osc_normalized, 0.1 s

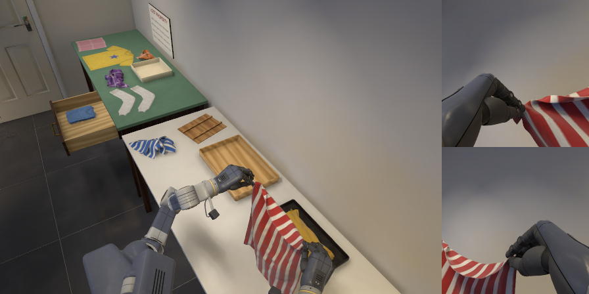R 520 -101 1321, 48 77 -43, 64 3 76, 0, tips 14 41 125, 23 49 125, 4 48 126, -13 47 122, -28 49 110. L 520 194 1321, 82 -5 -58, -58 3 -82, 0, tips 14 -43 125, 23 -47 125, 3 -55 127, -13 -47 122, -27 -48 109. Base. Camera 42 -408 2159, 38 65 -66, 86 -50 0

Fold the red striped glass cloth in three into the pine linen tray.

[-0.002, 0.000, 0.001, 0.000, 0.000, 0.000, 1.00, 0.000, 0.000, 0.000, 0.000, 0.000, 0.000, 0.000, 0.000, 0.000, 0.000, 0.000, 0.000, 0.000, 0.000, 0.000, -0.002, 0.000, 0.001, 0.000, 0.000, 0.000, 1.00, 0.000, 0.000, 0.000, 0.000, 0.000, 0.000, 0.000, 0.000, 0.000, 0.000, 0.000, 0.000, 0.000, 0.000, 0.000, -0.008, 0.094, 0.000]
